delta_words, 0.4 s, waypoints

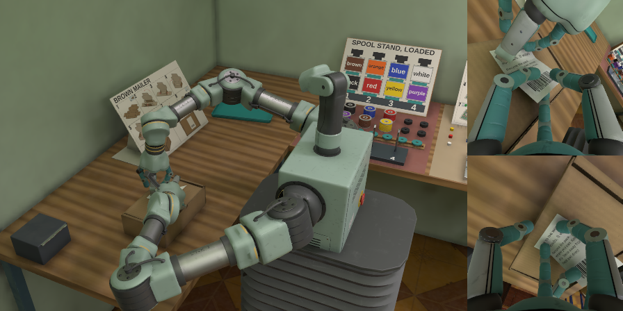R -269 923 1264, -12 99 6, 88 14 -46, 39, tips 0 -28 147, 23 14 146, -24 14 146. L -200 899 1212, -2 43 90, 36 -84 40, 20, tips 0 17 146, 15 -8 147, -17 -11 146. Base. Camera 1817, -1 54 84, 100 1 0

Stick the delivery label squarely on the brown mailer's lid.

R right 1 down 10 tipaway 0 open 8t500500500i503505502m495506502 L right 0 tipaway 0 close 1t500500500i500499500m500504500 B500500500
